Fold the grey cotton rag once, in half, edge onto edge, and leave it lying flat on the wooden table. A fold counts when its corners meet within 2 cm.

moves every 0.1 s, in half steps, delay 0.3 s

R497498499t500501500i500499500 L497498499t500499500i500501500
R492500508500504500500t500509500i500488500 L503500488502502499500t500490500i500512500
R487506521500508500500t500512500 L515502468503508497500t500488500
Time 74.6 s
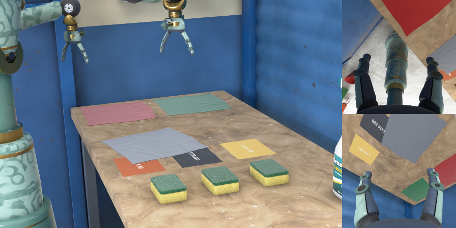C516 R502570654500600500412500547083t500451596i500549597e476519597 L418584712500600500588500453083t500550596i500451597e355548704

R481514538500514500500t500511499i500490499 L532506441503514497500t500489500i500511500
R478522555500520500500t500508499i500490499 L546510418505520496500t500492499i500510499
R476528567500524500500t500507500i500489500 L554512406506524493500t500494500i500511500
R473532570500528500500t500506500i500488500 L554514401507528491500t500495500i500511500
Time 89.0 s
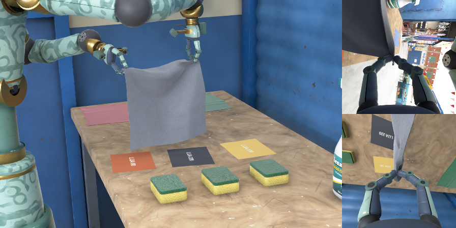C516 R513574643500600500453500588000t500492595i500503594e476532591 L467573623563528427514404474000t500497595i500486596e384570682

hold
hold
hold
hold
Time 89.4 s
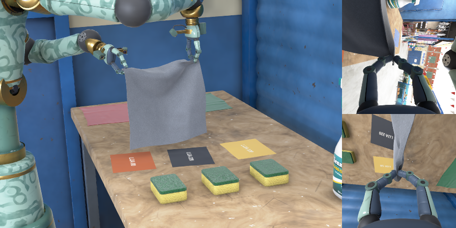C516 R513574643500600500453500588000t500492595i500503594e476532591 L467573623563528427514404474000t500497595i500486596e384570682

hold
Re498512501
Re497524503
R494498500 L496496500502502499500
R489496509500504500500e504504509 L492496508505506502500
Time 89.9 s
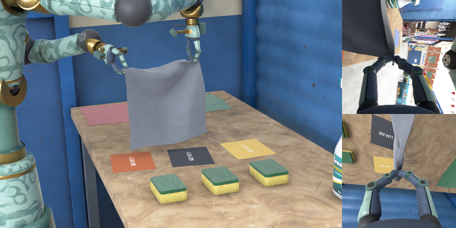C516 R513574643500600500453500588000t500492595i500503594e476532591 L467573623563528427514404474000t500497595i500486596e384570682

R484496524500508500500e505498513 L487496521511508506500
R477498544e511496526 L480496541519506509500
R474498561e512520545 L477496558527502512500
R468502579 L470500573530500514500
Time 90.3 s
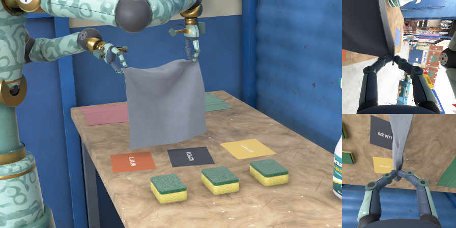C516 R512574644500600500455500589000t500492595i500503594e476536592 L467572624560531426514405471000t500497595i500486596e384569683

R463506592 L468506583532500515500
R461516597e502548586 L466516588533500516500
R460528595e498534583 L463530587533500516500
R459542589 L461544584533500516500
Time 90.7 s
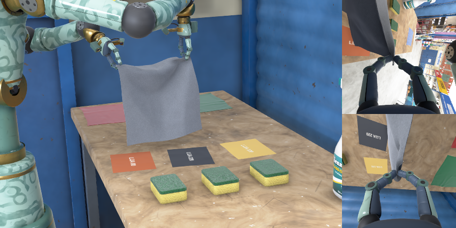C516 R507575659500600500457500590000t500492595i500503594e478541601 L462573638555551434522415453000t500497595i500486596e383563694

R459554582 L460556580535500516500
R459562578 L460562575535500516500
R461564577 L461564573532500515500e476486525
R460566575 L463566572530500515500
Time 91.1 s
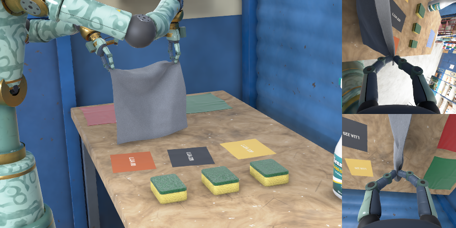C516 R499583680500600500456500590000t500492595i500503594e477550619 L454581657547572449532433433000t500497595i500486596e377558704

R459568574 L463568572530500514500
R461564573 L464566569527500512500
R465558567 L464562565522500510500
R471552554 L471554554518500507500
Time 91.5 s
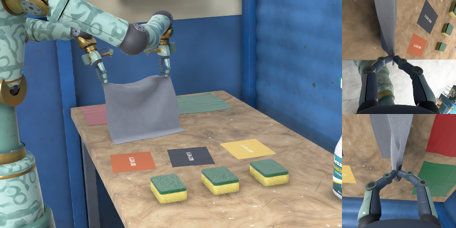C516 R491597697500600500457500590000t500492595i500503594e471557635 L446596674538587469538455420000t500497595i500486596e371555710

R477544538 L479546537513500505500
R487534516 L491536515510500504500
R500528494 L500528494
R510520472 L510520472503500501500
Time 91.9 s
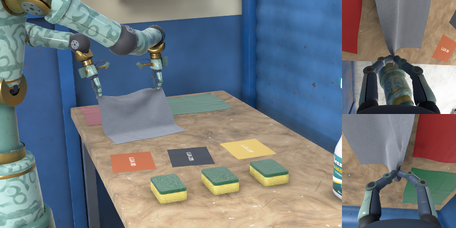C516 R484610711500600500457500590000t500492595i500503594e463560650 L440609688532593483541470414000t500497595i500486596e366557712

R516514456 L516516456e530506479
R519506448 L521510448
R520502450 L522506449497500499500
R514500461500502500500 L517504458
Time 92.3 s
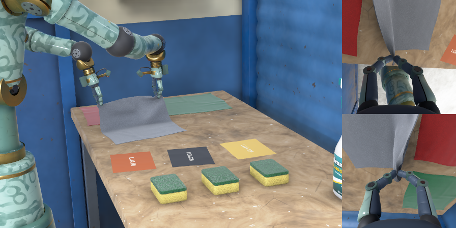C516 R485616709500600500457500590000t500492595i500503594e461561652 L441615685530594486541474413000t500497595i500486596e368559709

R508500473 L510502472
R503498486 L503500486499500498500
hold
hold
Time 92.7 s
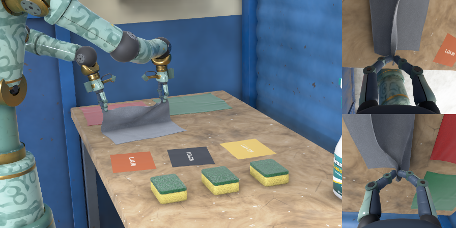C516 R490617699500600500457500590000t500492595i500503594e464563642 L446617676530594485541473413000t500497595i500486596e374561704

hold
hold
hold
hold
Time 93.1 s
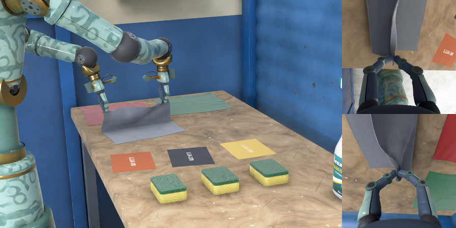C516 R490618698500600500457500590000t500492595i500503594e465563641 L446617675531594485541473413000t500497595i500486596e375561703

R503502488 L503504488497500499500
R512510477 L512510477495500498500
R521518467 L519518464494500496500
R526526459500498500500 L524528455491498495500
R529536455 L525536451491498495500
R530540457 L523540451491500495500
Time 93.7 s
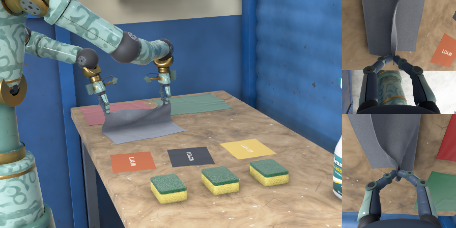C516 R492619696500600500457500590000t500492595i500503594e465563639 L448619673531593483541471414000t500497595i500486596e377563701

R525540461 L518540460491500495500
R519534468501498497500 L514536466492498497500
R511526476 L509528475495498498500
R506518482 L504518483497500497500
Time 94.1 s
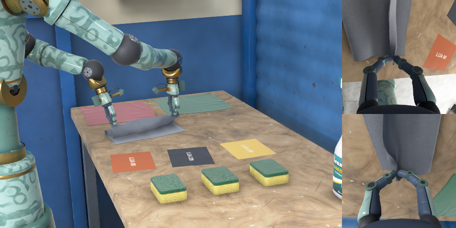C516 R499627687500600500457500590000t500492595i500503594e466564636 L453626662534591478540464416000t500497595i500486596e381567691

R501508491 L499508492
L497502497
L497498499
hold
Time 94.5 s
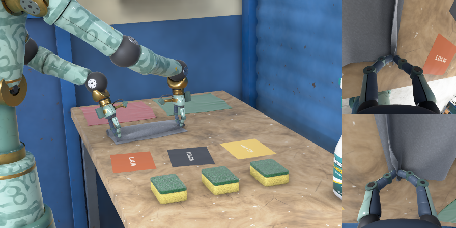C516 R502633682501600500456500590000t500492595i500503594e465565636 L456633657537589474540459418000t500497595i500486596e384570683

hold
hold
R497496499
hold
R497496499
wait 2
R500496494
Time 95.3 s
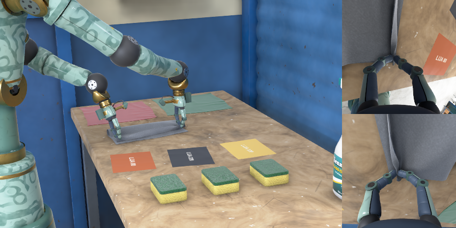C516 R503633682501600500456500590000t500492595i500503594e465565637 L456633657537589474540459418000t500497595i500486596e384570682

R502494488
R501496487
R500498489
R500498494
hold
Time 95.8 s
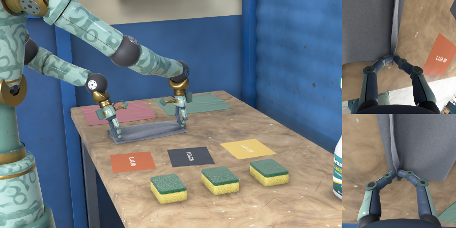C516 R503633681501600500456500590000t500492595i500503594e465565636 L456633657537589474540459418000t500497595i500486596e384570682

hold
hold
R495486498
R494474496
R491460495
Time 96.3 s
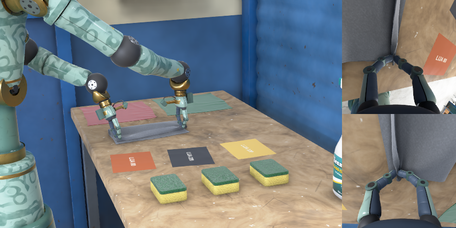C516 R504633680501600500456500590000t500492595i500503594e466565635 L456633657537589474540459418000t500497595i500486596e384570682

R490452496
R487452495
R489460494
R491472495
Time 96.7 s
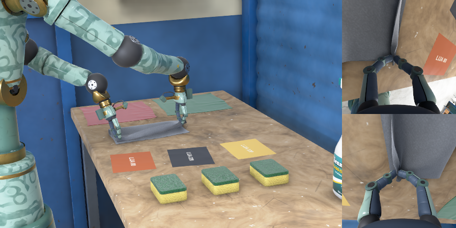C516 R503627679501600500456500590000t500492595i500503594e468564629 L456633657537589474540459418000t500497595i500486596e384570682

R495482498
R496490500
hold
hold
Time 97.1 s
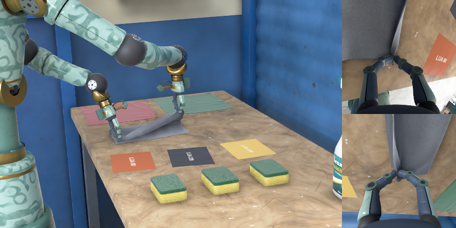C516 R502621679501600500456500590000t500492595i500503594e469563625 L456633656537589474540459418000t500497595i500486596e384570682

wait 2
R500508496
R504520494
R506532493
R508540492
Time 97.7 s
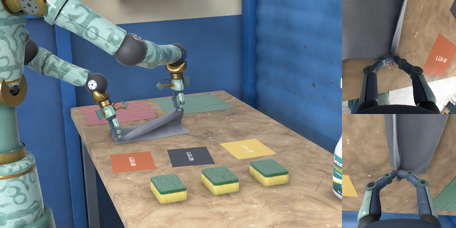C516 R502620679501600500456500590000t500492595i500503594e470563625 L456633657537589474540459418000t500497595i500486596e384570682

R508542492500500500500
R506536493
R502526495
R500518496
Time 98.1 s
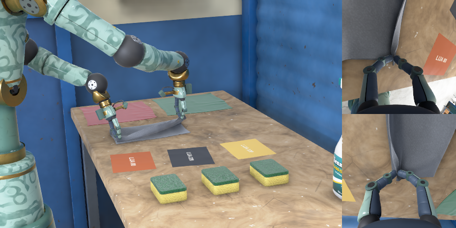C516 R503627677501600500456500590000t500492595i500503594e468564628 L456633657537589474540459418000t500497595i500486596e384570682

hold
R497500499
hold
hold
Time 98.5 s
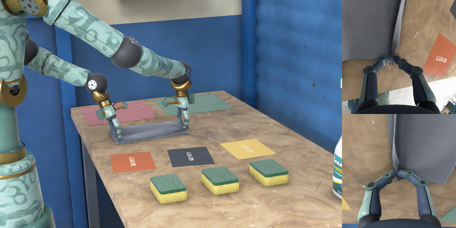C516 R505633676500600500456500590000t500492595i500503594e466565632 L456633657537589474540459418000t500497595i500486596e384570682

R496494500i500493497 L497496499t500497499
Rt500495503i500504503 Lt500510504i500497502
R497492497t500474505i500528506 L497492499t500534506i500478503
R497488497t500462502i500544503 L497490499t500547502i500466501
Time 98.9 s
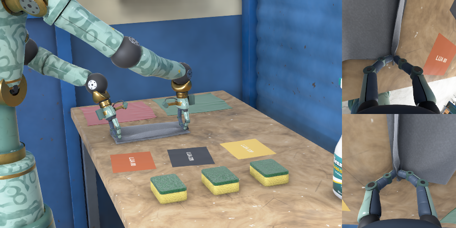C516 R505634677501600500456500590000t500492595i500503594e466565633 L456633657537589474540459418000t500497595i500486596e384570682

R497486499t500467499i500541499 L496488500t500542497i500469498
R497486499t500480496 L496486500i500480496e504490509
R496480500 L496482500i500486495
R496472500 L496474500i500494497
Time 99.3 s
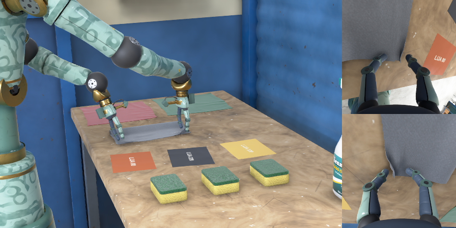C516 R505633677501600500456500590043t500470601i500524601e466565632 L457632656537589473540459418044t500525602i500470600e384570683

R494456502 L493458505t500501499i500499499
R490444508 L491444510i500501501
R485438521 L485438521
R481436532 L481436532
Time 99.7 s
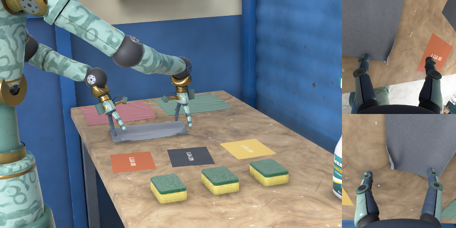C516 R505629677501600500456500590083t500451597i500549597e468564629 L456629657537589474540459418083t500549597i500449596e384568686

R479440537 L479440537e482474551
R478448535 L478450535e484474544
R483460527 L483462527
R487474516 L487474516
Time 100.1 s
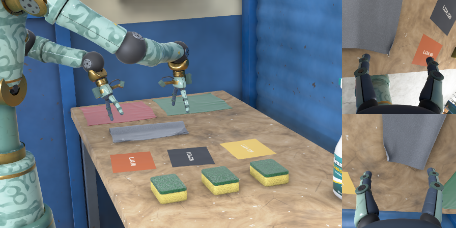C516 R503616681501600500456500590083t500450596i500549597e470561628 L454616661537589474540459418083t500549596i500450597e380565695

R492486508 L492486508
hold
hold
hold
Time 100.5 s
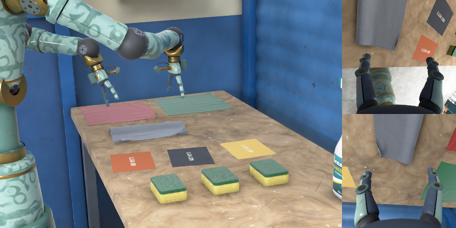C516 R499608688501600500456500590083t500450596i500549597e471559631 L451607668537589474540459418083t500549596i500450597e377560703

hold
R497502497t500504500i500494500
R497506497t500512500i500488500
R497510497
R498514496t500510499i500490499
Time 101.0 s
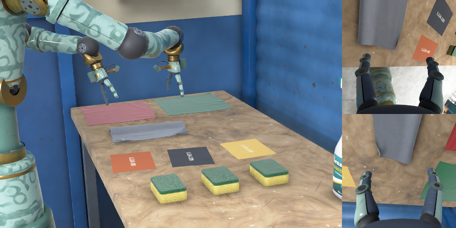C516 R499608688501600500456500590083t500451597i500548597e471559631 L451607668537589474540459418083t500549596i500450597e377560703

R498520496t500507500i500490500
R498522494t500506500i500489500
R498524494t500505500i500488500
R500524494t500505500i500489500
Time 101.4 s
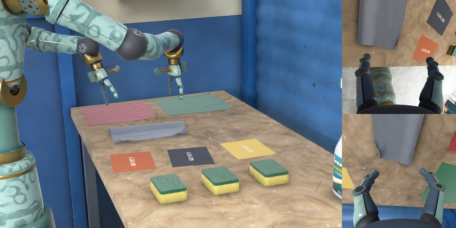C516 R500611687501600500456500590061t500464596i500536597e470560631 L451607668537589474540459418083t500549596i500450597e377560703

R500526494t500506500i500488500
R500526494t500507500i500488500
R500524494t500508500i500494500
R501524491t500512500i500494500
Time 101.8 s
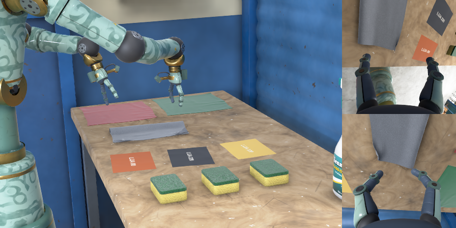C516 R500617686501600500456500590042t500470597i500523597e469562632 L451607668537589474540459418083t500549596i500450597e377560703

R500524489t500512500
R500524489t500504499i500491498
R501522491t500504500i500499500
R501522491t500502500i500501500
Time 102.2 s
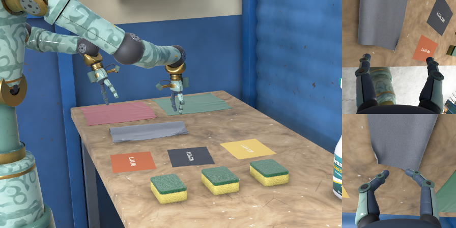C516 R501623685501600500456500590021t500481597i500514597e468563633 L451607668537589474540459418083t500549596i500450597e377560703

R501520491
R501516491
R499512492
R499510492
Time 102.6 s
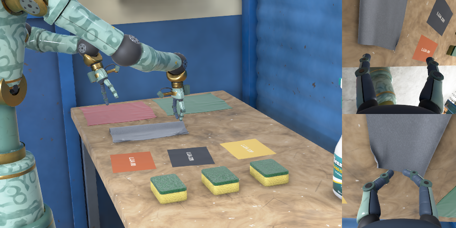C516 R502628683501600500456500590013t500487597i500511597e466564634 L451607668537589474540459418083t500549596i500450597e377560703

R498506494
R498502496
hold
hold
